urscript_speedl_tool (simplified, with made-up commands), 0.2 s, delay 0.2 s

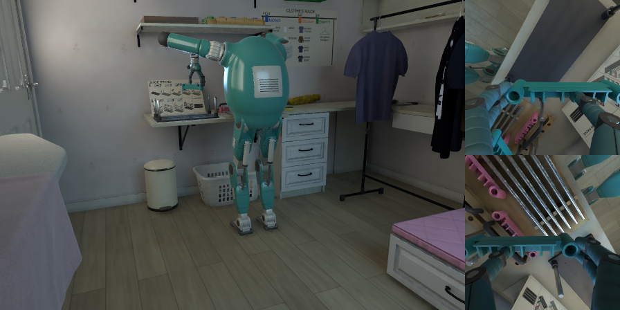R -15 127 2519, -2 100 1, -25 0 -97, 100, tips 0 -58 146, 12 59 147, -12 58 147. L -260 77 2408, 0 100 1, -79 -1 62, 99, tips 0 58 146, 12 -58 147, -12 -59 147. Base. Camera 1067, -1 24 97, 100 2 0

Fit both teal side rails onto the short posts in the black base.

right: speedl(in_tool([-0.091, 0.113, -0.039, -0.02, 0.01, -0.53]), a=5)
right: rq_move(84)
right: set_thumb([0.000, 0.000, 0.000])
right: set_index([0.000, 0.000, 0.000])
right: set_middle([0.000, 0.000, 0.000])
left: speedl(in_tool([0.232, 0.059, 0.001, 0.00, 0.03, 0.57]), a=5)
left: rq_move(84)
left: set_thumb([0.000, 0.000, 0.000])
left: set_index([0.000, 0.000, 0.000])
left: set_middle([0.000, 0.000, 0.000])
set_base([0.000, 0.000, 0.00])
